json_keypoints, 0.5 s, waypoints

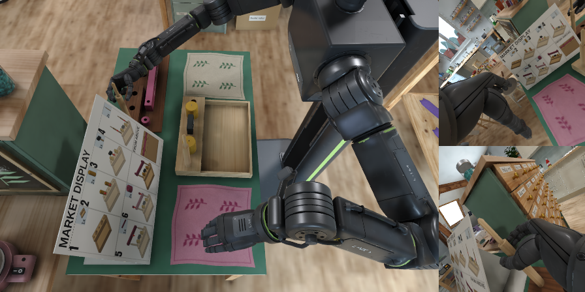R 657 -19 918, -3 98 -17, 100 3 0, 31, tips 12 16 105, 20 60 106, 5 60 105, -8 33 55, -18 32 50. L 344 454 1085, 0 0 -100, -100 0 0, 81, tips 13 10 103, 18 -89 104, 3 -90 105, -11 -90 102, -24 -88 86. Base. Camera 397 559 1644, -6 -47 -88, -100 6 4
{"right": {"points": [660.7, -137.0, 939.2, 631.4, -19.7, 918.3, 682.4, -18.0, 918.4], "thumb": [12.5, 16.2, 104.8], "index": [19.7, 59.6, 105.5], "middle": [5.0, 59.9, 105.4], "ring": [-8.1, 33.4, 55.3], "little": [-18.0, 32.4, 49.5]}, "left": {"points": [344.0, 453.8, 1204.9, 293.4, 453.6, 1085.0, 394.0, 453.5, 1084.7], "thumb": [12.6, 10.4, 103.3], "index": [17.7, -89.1, 104.2], "middle": [3.4, -89.6, 105.2], "ring": [-10.5, -90.1, 102.1], "little": [-23.7, -87.9, 85.7]}, "base": [0.0, 0.0, 0.000]}

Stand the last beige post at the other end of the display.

{"right": {"points": [660.5, -133.9, 938.8, 645.6, -16.1, 917.9, 667.9, -15.4, 918.0], "thumb": [12.6, 26.5, 104.9], "index": [19.7, 48.1, 105.6], "middle": [5.0, 50.3, 105.4], "ring": [-8.2, 33.4, 54.8], "little": [-17.9, 32.4, 49.5]}, "left": {"points": [343.7, 453.7, 1205.0, 293.2, 453.3, 1085.1, 393.8, 453.2, 1084.9]}}
